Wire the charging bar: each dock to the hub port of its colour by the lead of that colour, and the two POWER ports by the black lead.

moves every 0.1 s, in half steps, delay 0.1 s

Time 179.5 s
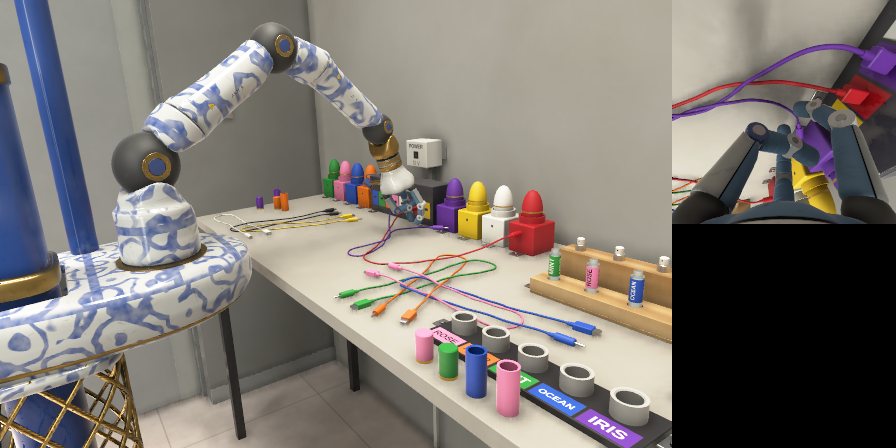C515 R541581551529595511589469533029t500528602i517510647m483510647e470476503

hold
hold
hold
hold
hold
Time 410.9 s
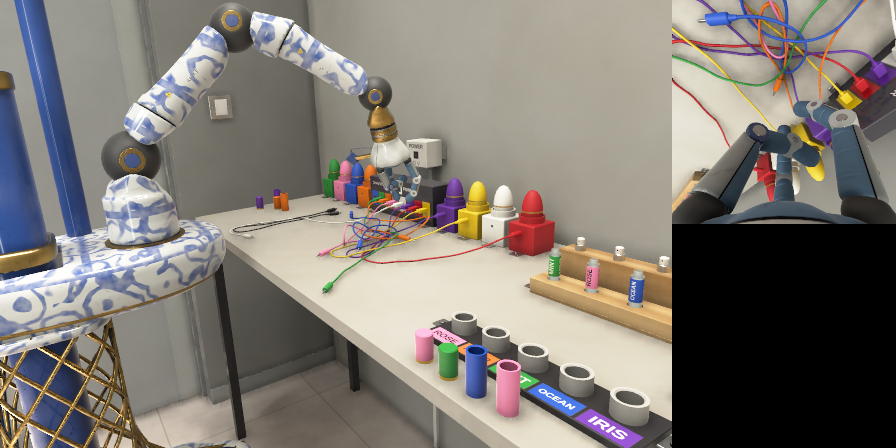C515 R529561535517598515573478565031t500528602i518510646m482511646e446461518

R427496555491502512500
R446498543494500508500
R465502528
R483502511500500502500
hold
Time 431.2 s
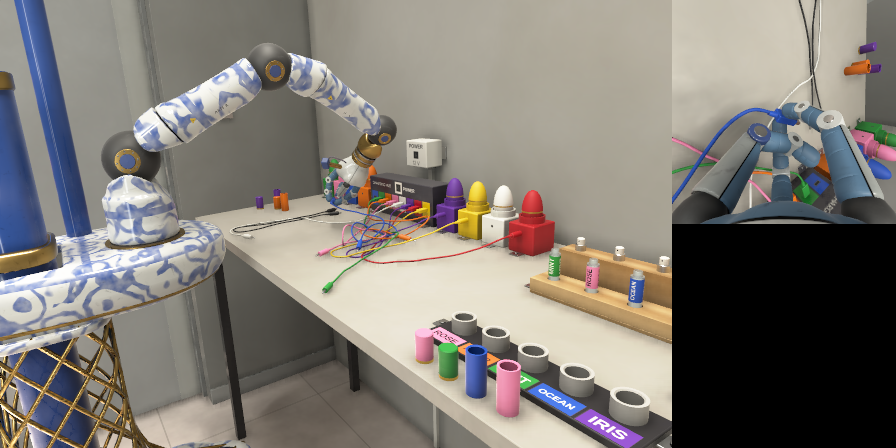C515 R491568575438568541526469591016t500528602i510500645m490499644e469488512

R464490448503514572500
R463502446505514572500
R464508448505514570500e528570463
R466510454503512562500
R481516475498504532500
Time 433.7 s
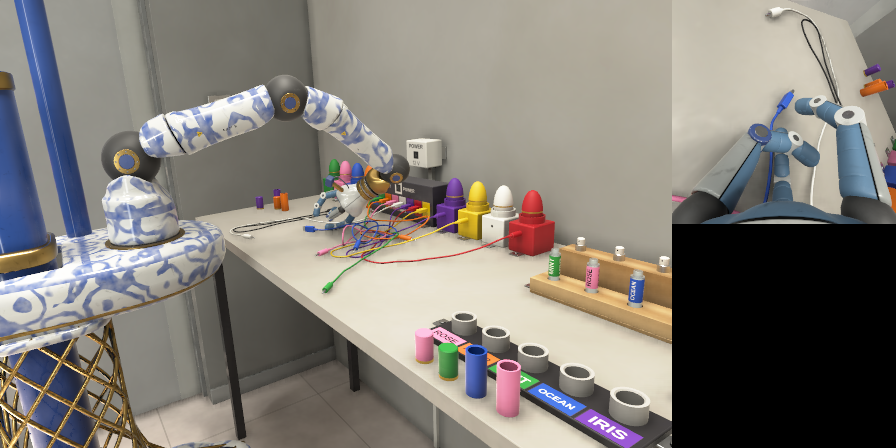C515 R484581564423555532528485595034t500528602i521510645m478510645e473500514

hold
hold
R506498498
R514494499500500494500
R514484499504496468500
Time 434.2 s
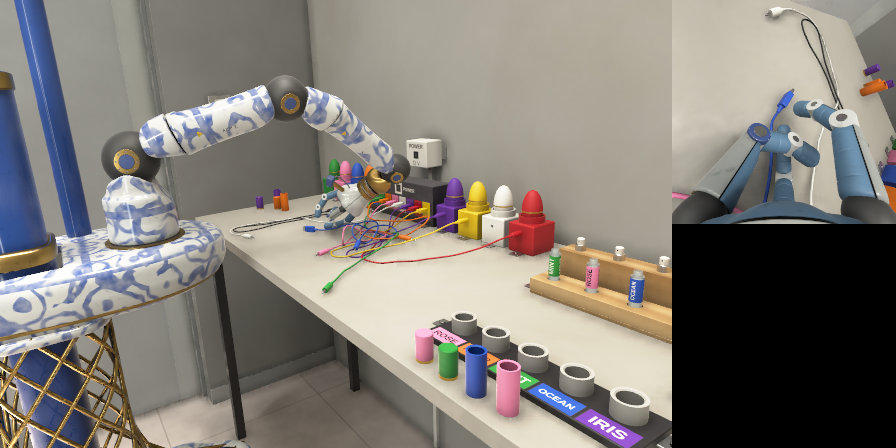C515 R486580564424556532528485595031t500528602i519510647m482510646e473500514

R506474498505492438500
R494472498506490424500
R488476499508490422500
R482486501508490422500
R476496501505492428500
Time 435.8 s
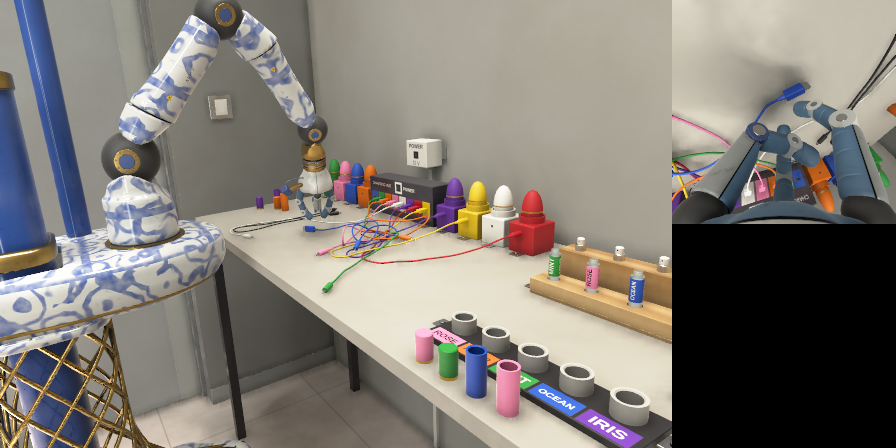C515 R480578566492594533477466591031t500528602i518510647m482510646e446458509

R490512506500446500500
R494516506500444500500
R500518506500446500500
R504520504500446500500
R502522504500448500500
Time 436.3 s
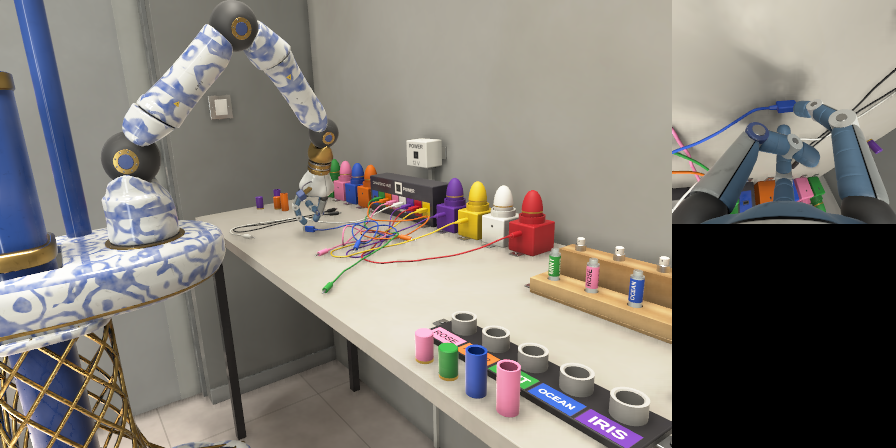C515 R478581567478594526439466572031t500528602i518510647m482510646e452464509

R502520504500456500500e523528519
R502518502500468500500
R500510502500484500500
R500502500500494500500
R500498500
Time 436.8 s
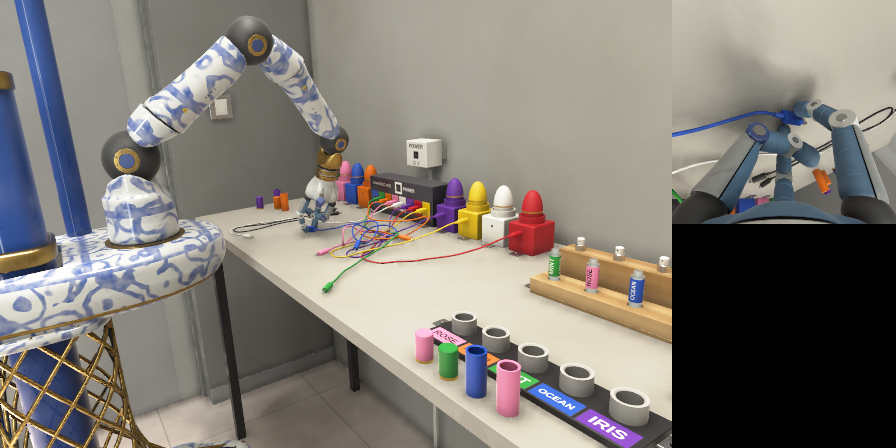C515 R478586567471594518419466547031t500528602i518510647m482510646e458471513

hold
Ri492495500m509495500
Ri483490494m517490494
Ri482490493m518490493
Ri485492492m515492492
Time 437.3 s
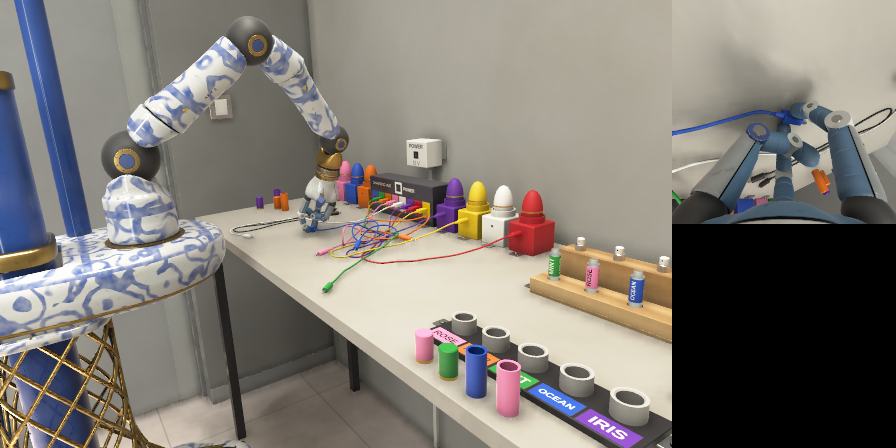C515 R478585567471594517418466547019t500528602i511505646m489504645e458471513

Ri479492488m522492488
Ri478494488m521494488
hold
Ri479497489m520497489
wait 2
R500490500
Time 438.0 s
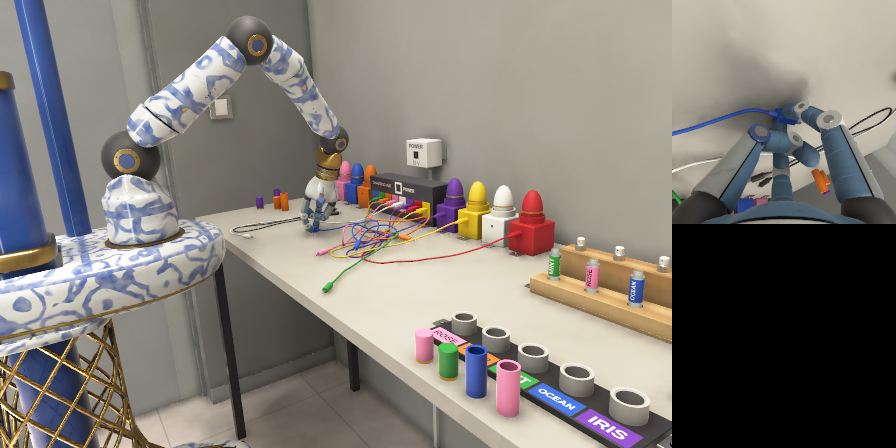C515 R478585567471594517419466547016t500528602i510500645m490499645e458470513

R500478500498498498500
R500470498497488482500
R502472494496478464500
R500470494494470452500
R500470492493468448500
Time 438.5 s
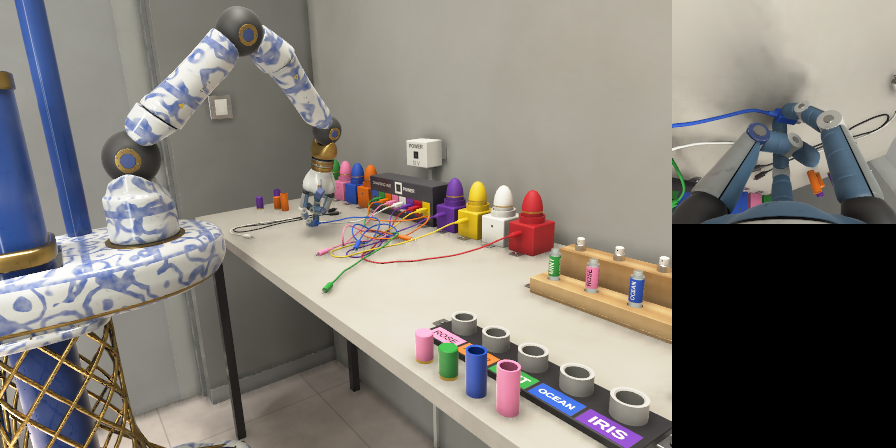C515 R479580566486598513409482538016t500528602i510500645m490499645e447461514

R502470492493466444500
R502470490493466444500
R500470490491466445500
R500472492491468447500
R498478494494474458500e412484542
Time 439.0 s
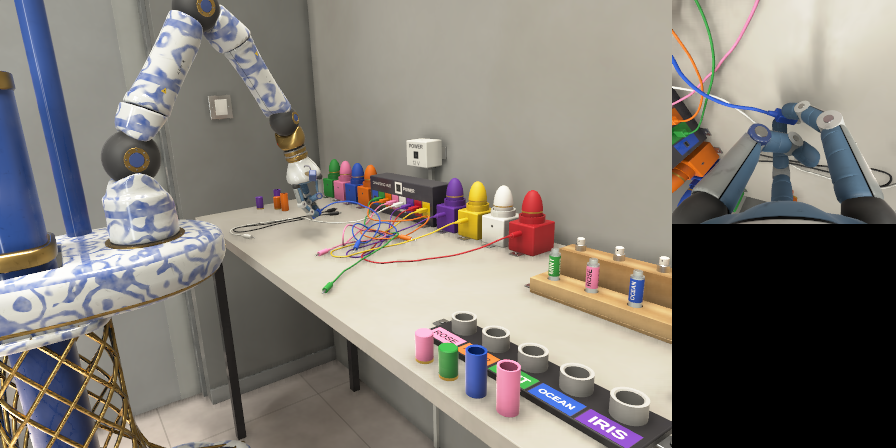C515 R481573564532594509405531508016t500528602i510500645m490499645e423450523

R498484496497482470500e432494535
R500488496497488478500e442500535
R500490496495488480500e446504537
R498490494495488480500e465502518
R500490490495486476500
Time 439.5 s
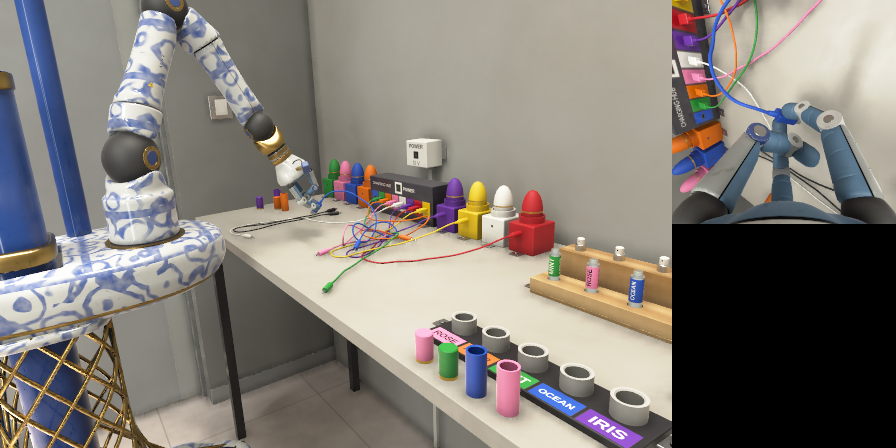C515 R481569563551585513415552494016t500528602i510500645m490499645e410449530

R503486488494480464500
R504488494498480464500
R502498500507490482500
R504514498522502505500
R510530492537512520500
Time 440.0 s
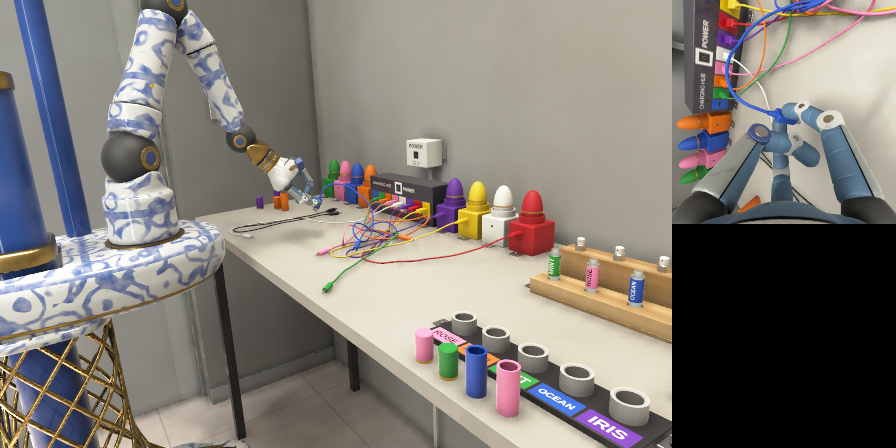C515 R482567562567571521430570485016t500528602i510500645m490499645e415448526

R511538488543514524500e582512462
R508534492535512520500e593516444
R504528494529508517500e602522421
R504524496525506515500e605530401
R506524496527506515500e608546383
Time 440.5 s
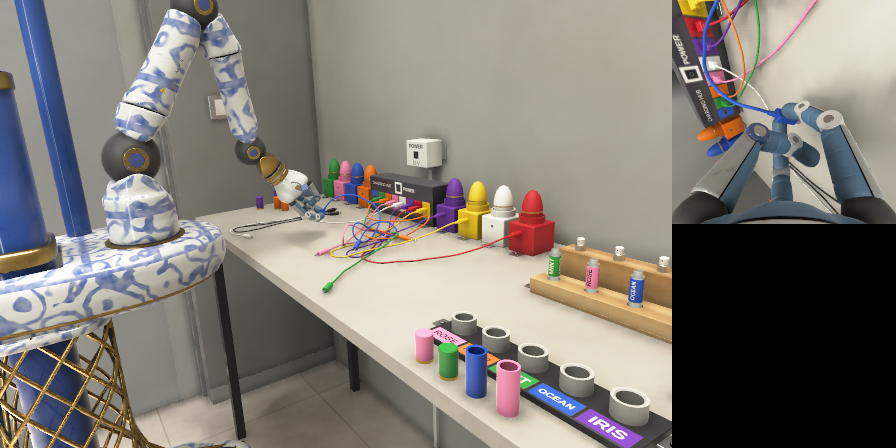C515 R484575561557573538419557513016t500528602i510500645m490499645e439454511

R506526496527508515500e611570365
R506526496529508515500e605594349
R506518496522506509500e572578385
R504508498e533544444
R500504502e511516483
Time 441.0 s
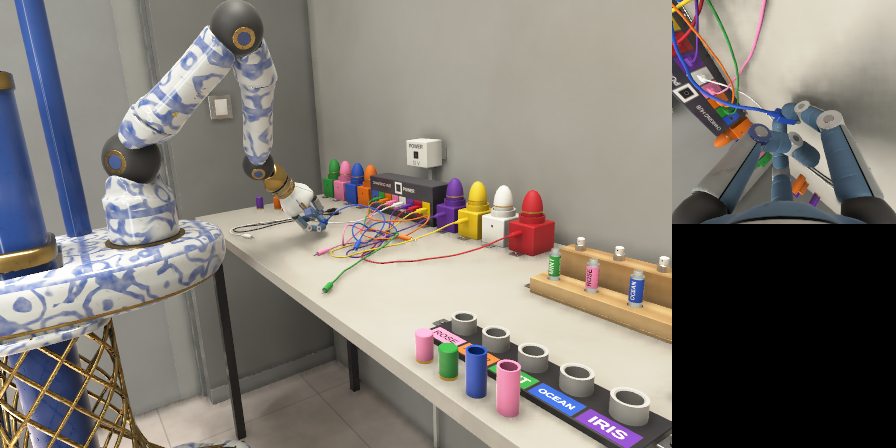C515 R486580560553570549415544529016t500528602i510500645m490499645e459470484

R500504500502498502500e504506494
Re500502498
hold
Ri494501497m505501497
Ri511506499m489506499
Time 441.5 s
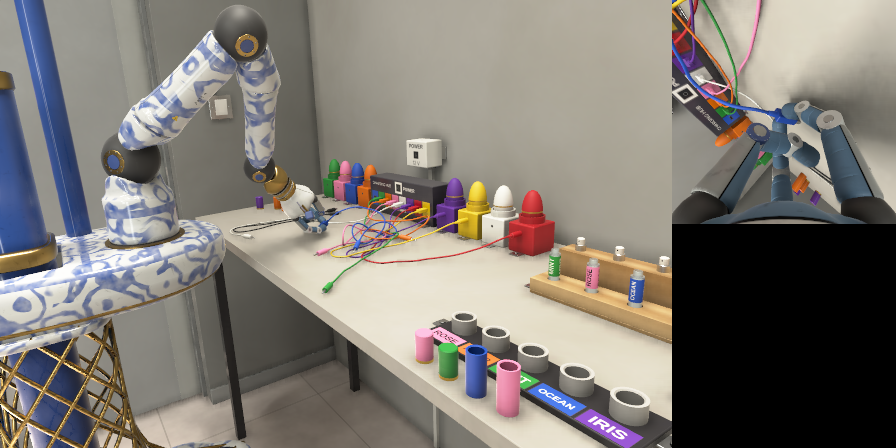C515 R485580560552569550415543529016t500528602i510500645m490499645e459470483

Rm489507499
Ri511506498m489506498
Ri508507501m492507501
Ri501505502m499505502
Ri498503503m502503503
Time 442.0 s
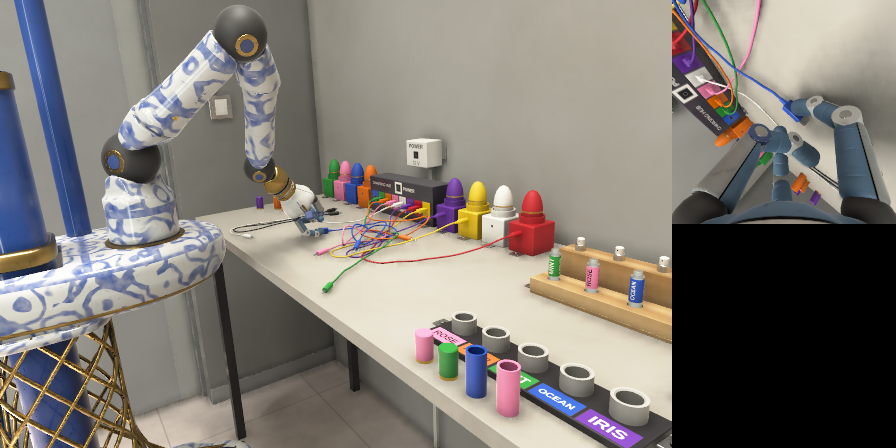C515 R485580560552569550415543529034t500528602i522508644m478508643e459470483

Ri496501502m504501502
hold
Rm502500501
hold
hold
R492496492e499502488
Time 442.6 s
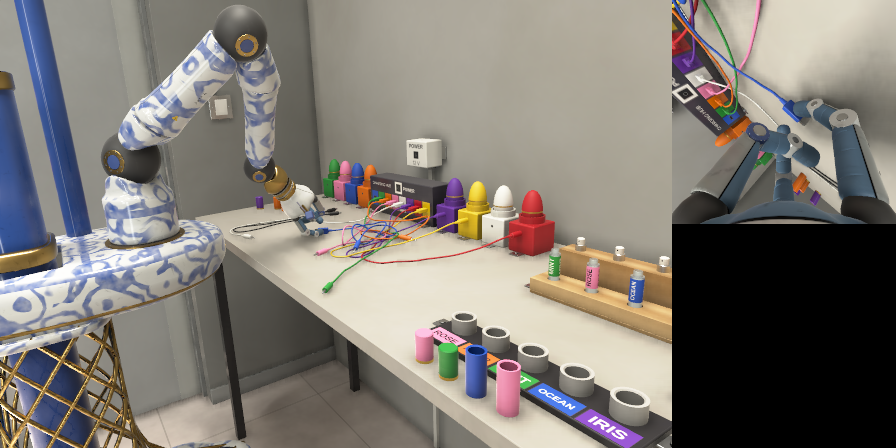C515 R485580560552569550415543529031t500528602i519510646m482510647e459470483

R487492481500502504500e491496474
R487482479495510522500e463464480
R491474486490514540500e431426517
R494476496490514538500
R502482504495510528500
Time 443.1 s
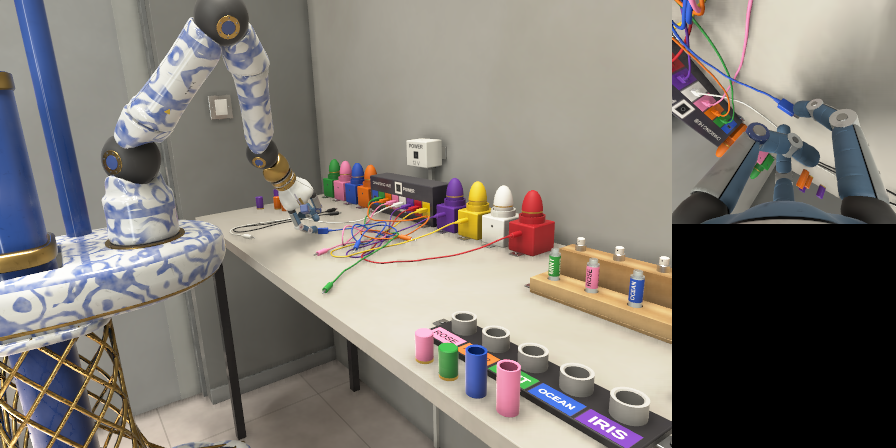C515 R482577556540582542410527534031t500528602i519510646m482510647e448459484

R506488504495508522500
R504490502493506522500
R504490504495506520500
R508488506497506518500
R510486504497508518500e439484609
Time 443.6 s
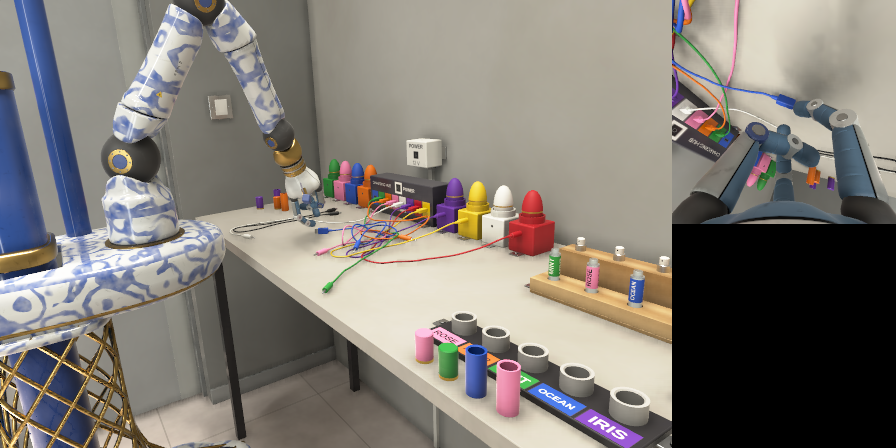C515 R483575557525590536408511538031t500528602i519510646m482510647e435450504

R513484515495512528500e453502610
R517488519488516545500
R519500513481520557500
R514508503481520557500
R506512498486518551500
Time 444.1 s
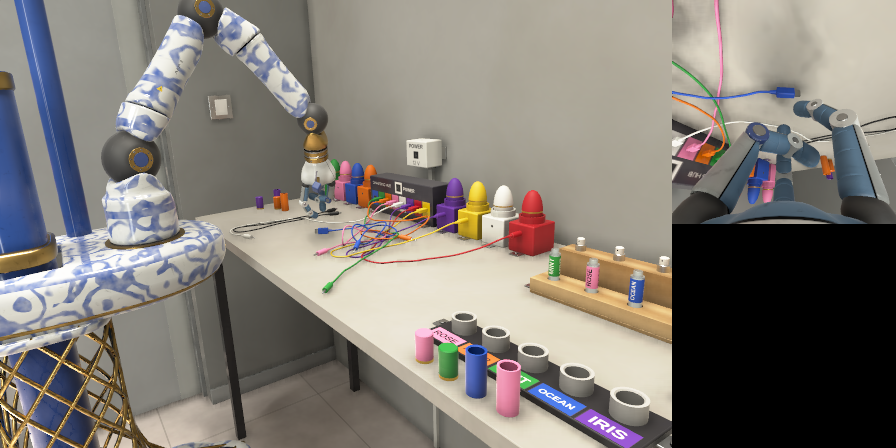C515 R486574560492596525417480552031t500528602i519510646m482510647e434457527

R502512498490514542500
R502508500495510528500
R500504500497504512500
hold
hold
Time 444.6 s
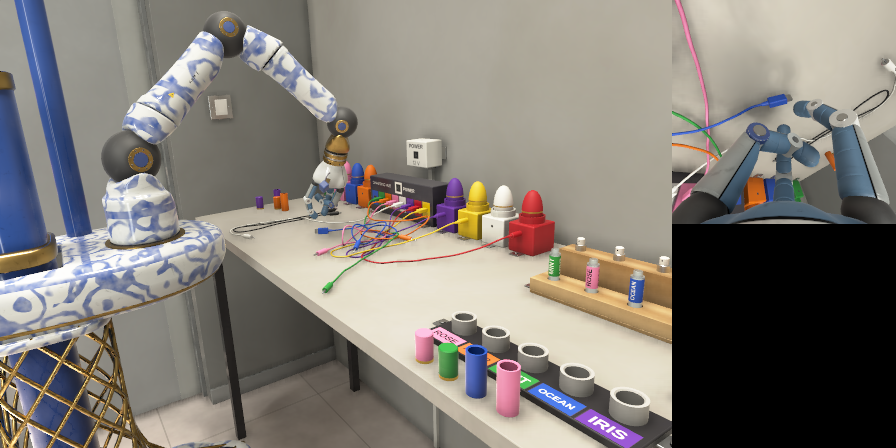C515 R486575559474594521427466559031t500528602i519510646m482510647e442464531

hold
R502504502500488500500
R506510504500474500500
R508516506500458500500
R508518506500446500500e517532523
R508516508500442500500e510536537
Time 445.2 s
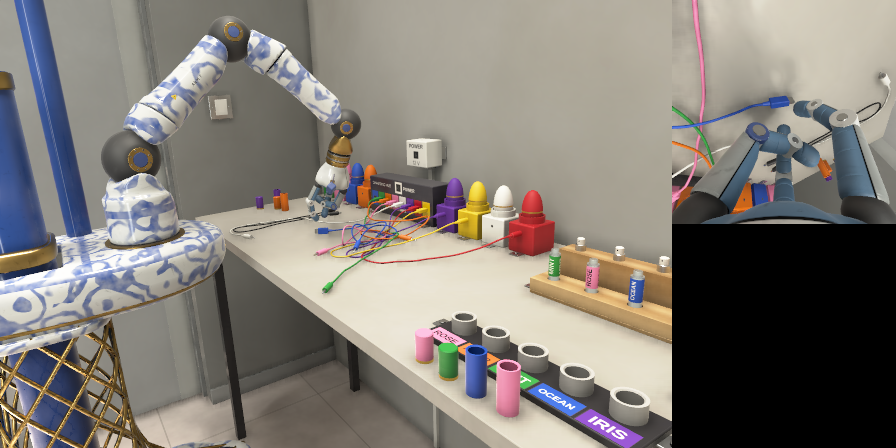C515 R487578560470594515415466541031t500528602i519510646m482510647e445469534

R506516508500446500500e502536544
R504514506500458500500e496530540
R504512504500472500500e494526532
R502516502500486500500e499520520
R500522500
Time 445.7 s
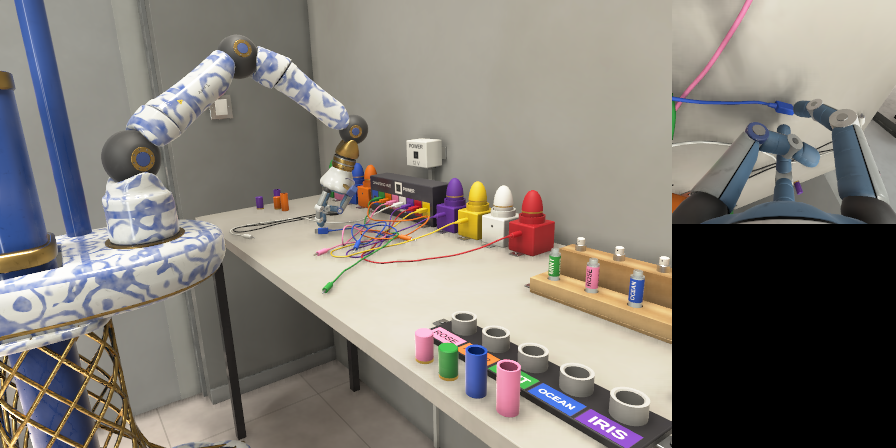C515 R488581561466594503406466508031t500528602i519510646m482510647e445476542

R500520498
R500516496
R500510496
R500502494
R498496492
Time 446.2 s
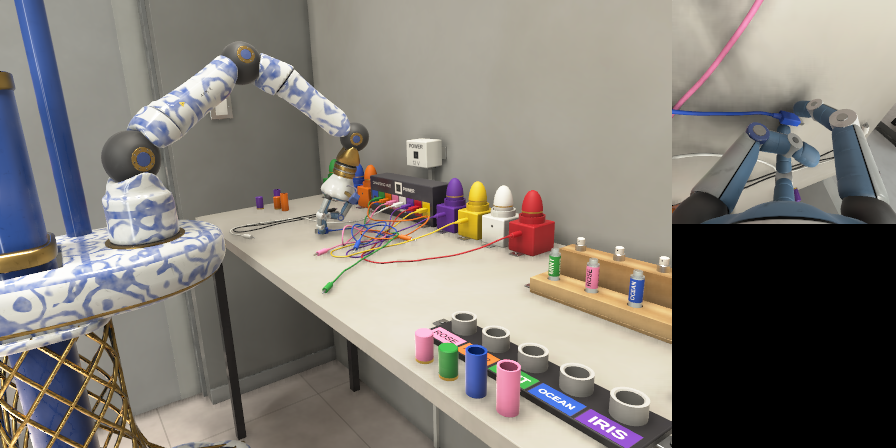C515 R488586561466594502406466506031t500528602i519510646m482510647e446479544

R498494490
R500494490
R500494490
R498496492
R498496492
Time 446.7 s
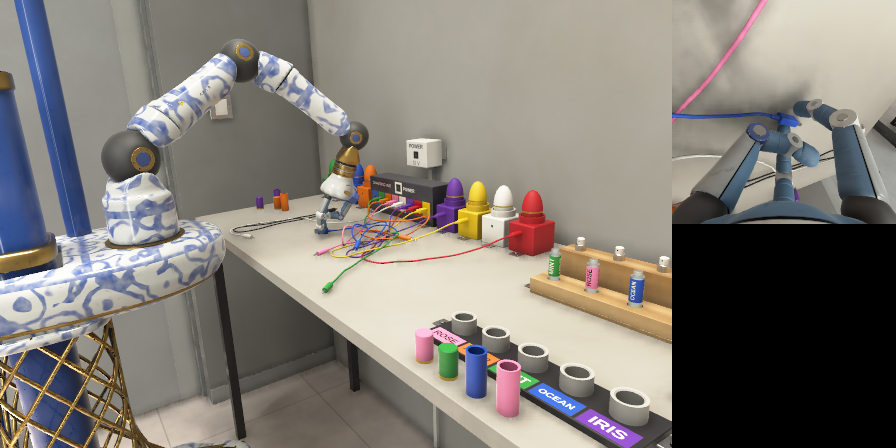C515 R488585558466594502406466506031t500528602i519510646m482510647e446477542

R500498490
R501498488
R498498490
R498500490
R498502490
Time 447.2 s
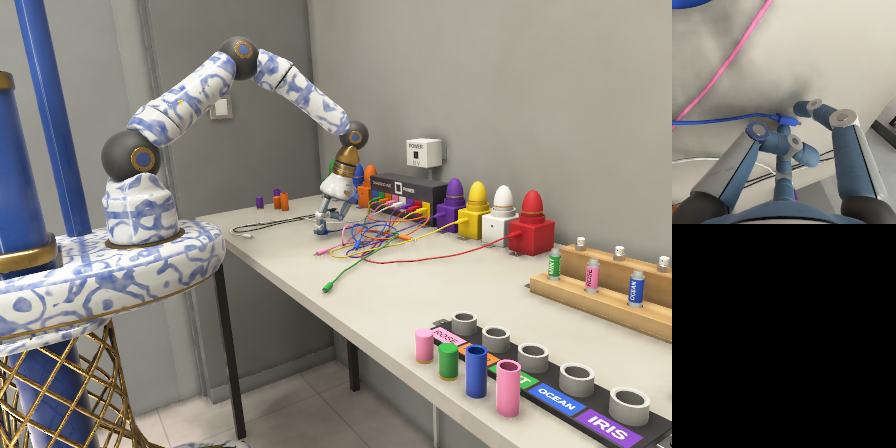C515 R488584556466594502406466506031t500528602i519510646m482510647e446476541

R498502490
R498502492
R500502494m500501500
Rm502501499
Rm503501499
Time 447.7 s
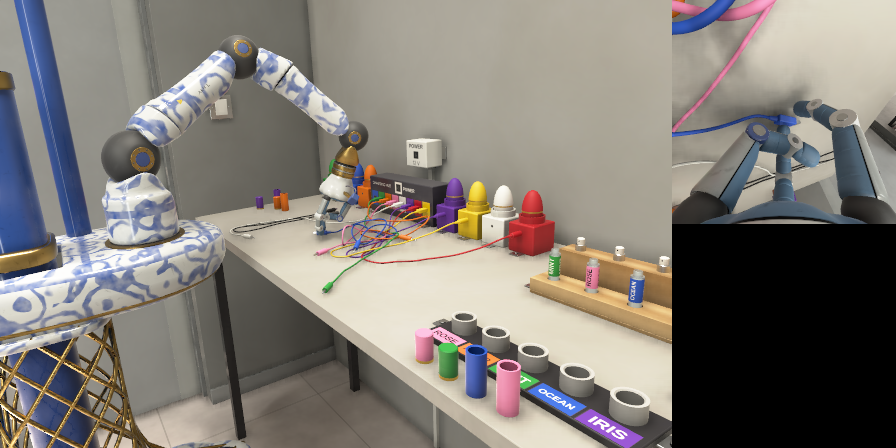C515 R488585554466594502406466506032t500528602i519510646m480511647e446476541

Rm505500499
Rm505499499
Rm504498500
Rm502497501
R500500498m500496501
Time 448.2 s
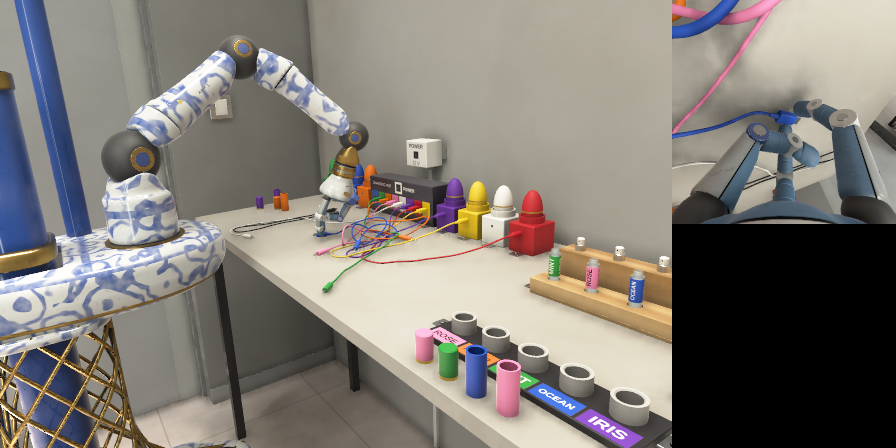C515 R488585554466594502406466506030t500528602i519510646m484511646e446476541

R500498498m497496501
R500492498m496496501
R500488502m495497500
R500484510m499501499
R501482518m501503499
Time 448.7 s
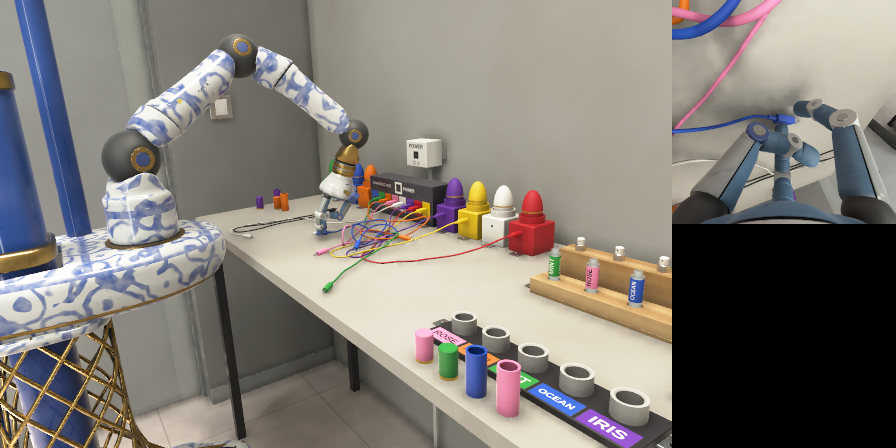C515 R488583554466594502406466506031t500528602i519510646m480507648e445475541

R503484524
R503486524m501502500
R503492514m501501500
hold
R500500500
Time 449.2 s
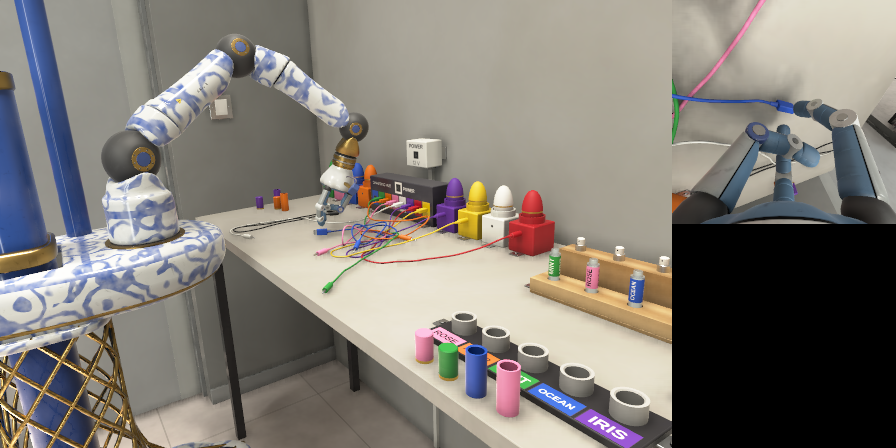C515 R488580559466594502406466506031t500528602i519510646m482510647e444475542

hold
R498502500
R498510504
R496522506500498500500
R496528506500496500500
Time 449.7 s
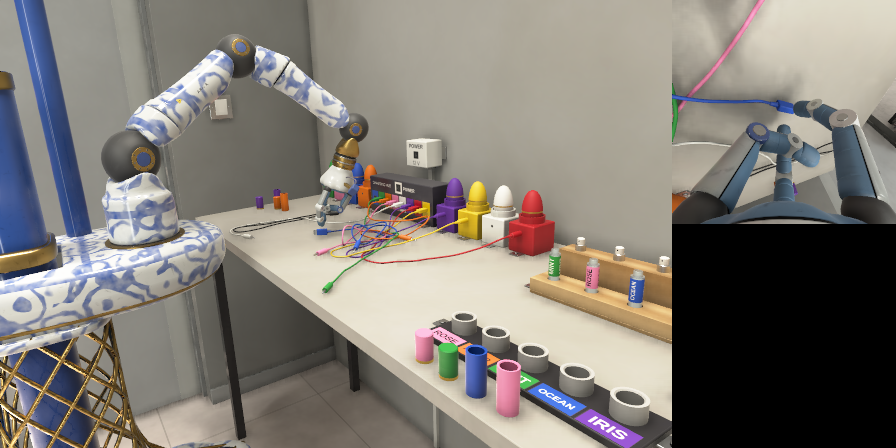C515 R488581559466594502406466506031t500528602i519510646m482510647e445476543

R498526502
R500516500500498500500
hold
hold
hold
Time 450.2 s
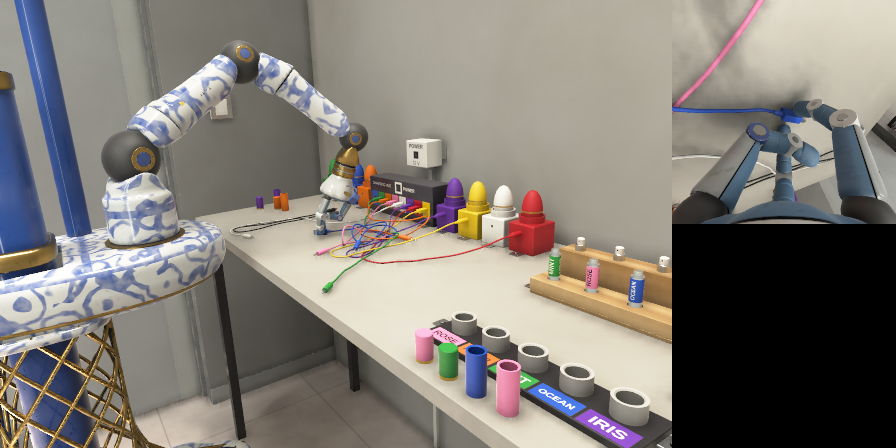C515 R487586560466594501406466504031t500528602i519510646m482510647e446478544

R500500500
Ri493496500m506496500
Ri483491495m518490494
Ri482490494m518490493
Ri485492493m514492493
Ri479492489m521491488
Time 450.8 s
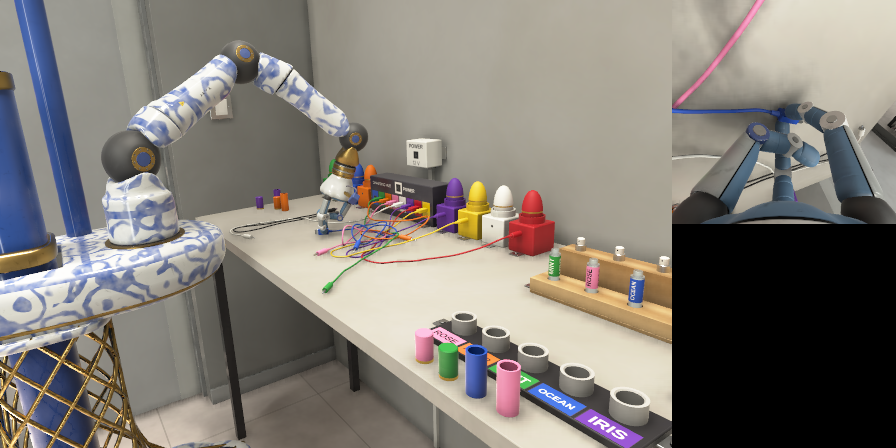C515 R487586560466594501406466504017t500528602i511503645m490503645e446478544

Rm522493488
Ri480495489m521495488
Ri480497489
Rm521497488
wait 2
R502476498500506500500
R504448496500512500500
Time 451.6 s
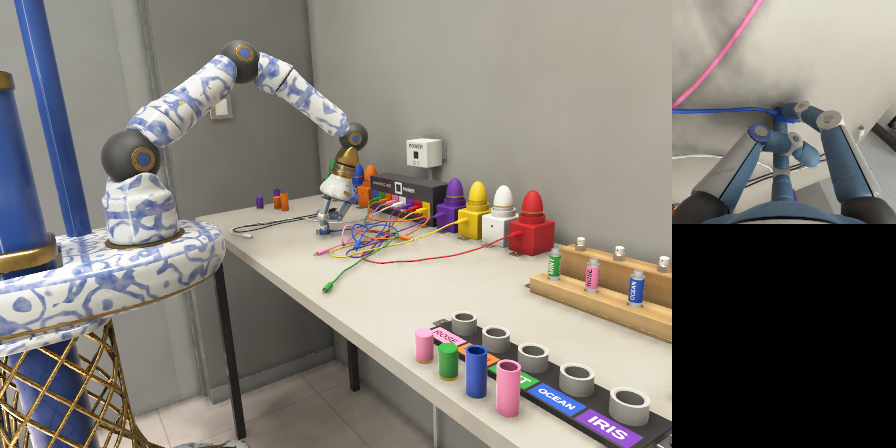C515 R488584560466594502406466506016t500528602i511500645m490500645e445477543

R510422490500518500500
R519408487500526500500
R527404481500530500500
R531406477500532500500
R533408478500534500500
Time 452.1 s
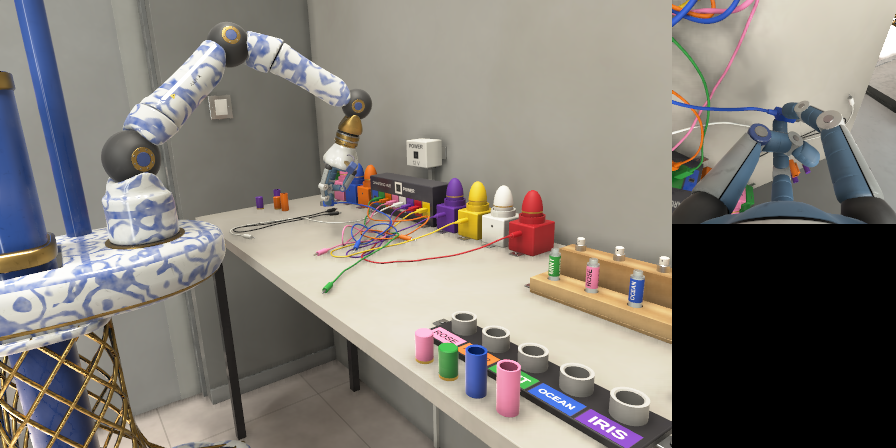C515 R493561556468594510410467527016t500528602i511500645m490500645e441467536

R533408476502536500500
R529408477502538502500
R527408477500536502500
R525408477500534500500
R523406477500534500500
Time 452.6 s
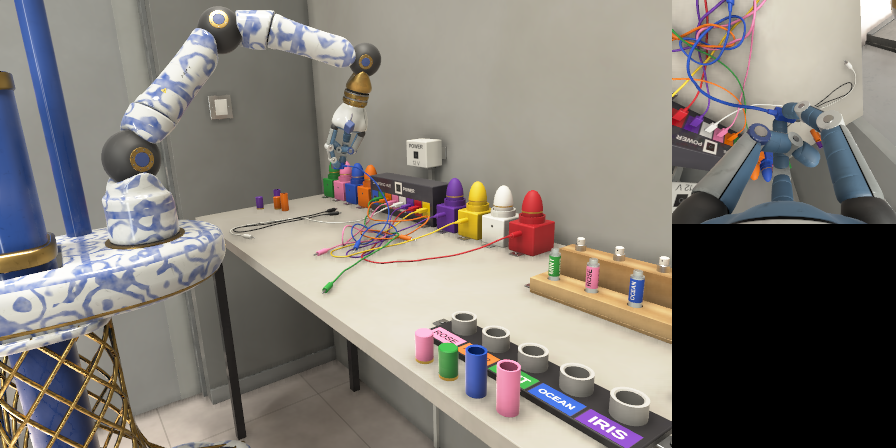C515 R501536550473594520424466555016t500528602i511500645m490500645e439461529

R521404477500532502500
R523406479500528502500
R519426483500520500500
R513446487500514500500
R506470494
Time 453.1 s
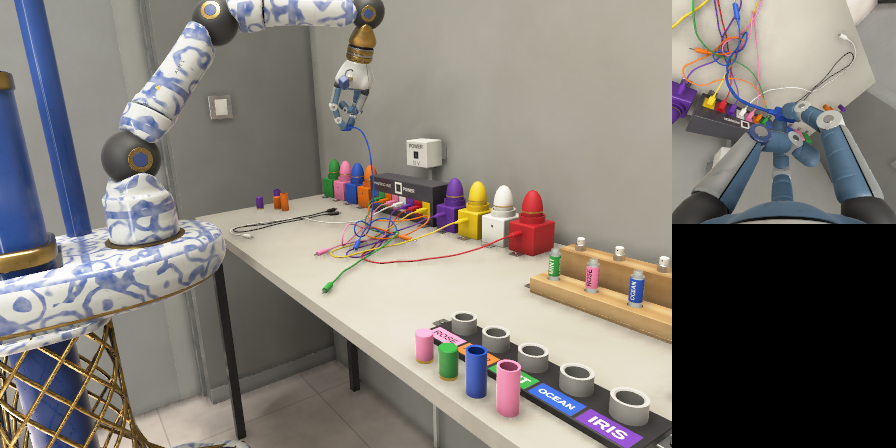C515 R506516545478594525437466570016t500528602i511500645m490500645e439458524

hold
hold
hold
R500486500
R500470500
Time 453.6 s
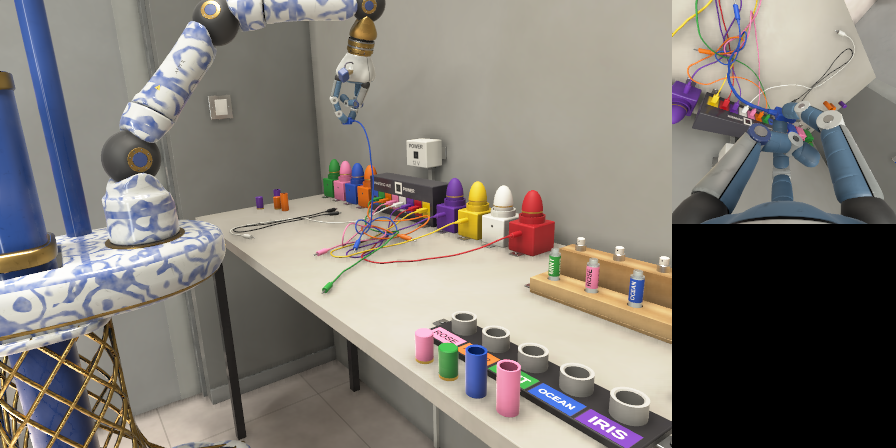C515 R507513545478594526439466571016t500528602i511500645m490500645e439458523

R498460500
R498456500
R500458500
R500464500
R500476500
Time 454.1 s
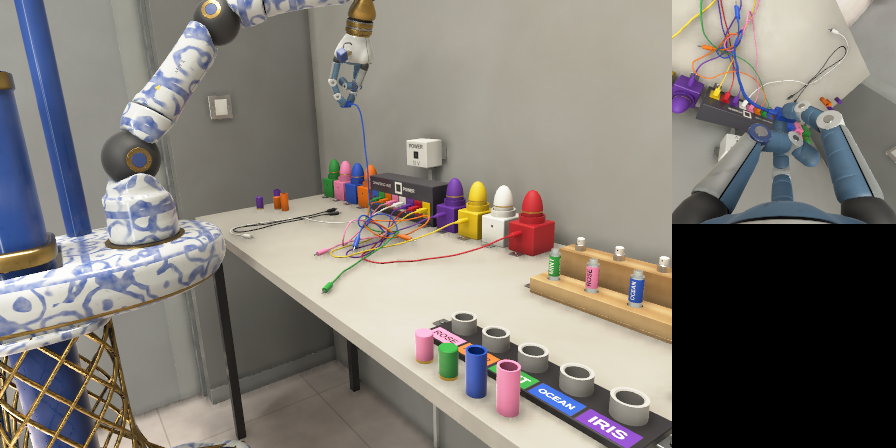C515 R507502545478594526439466572016t500528602i511500645m490500645e441459522

R500484500
hold
R500498500
hold
hold
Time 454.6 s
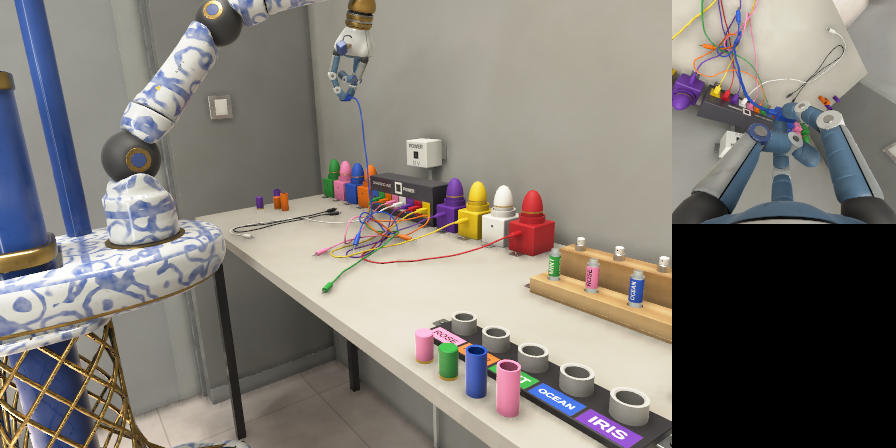C515 R507500545478594526439466572016t500528602i511500645m490500645e441459521

R496522506
R493548512
R491570518500498500500
R489584519
R485588523500498500500
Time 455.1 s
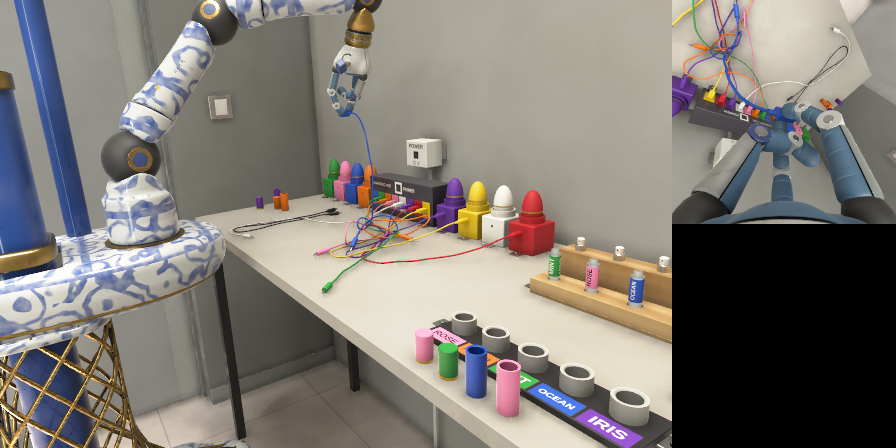C515 R505514548477594526438466571016t500528602i511500645m490500645e438458525

R481588529
R478584533500498498500
R476584537498496498500
R474580539e493506520
R472580541500498500500
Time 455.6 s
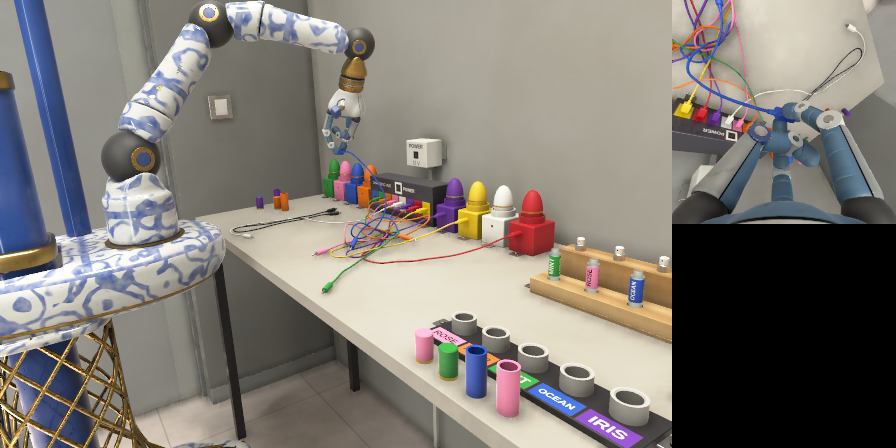C515 R499537557477594525436466569016t500528602i511500645m490500645e435459530

R470580543500498500500
R470582543500496500500
R472580539
R472582533500498498500
R470584531500498498500
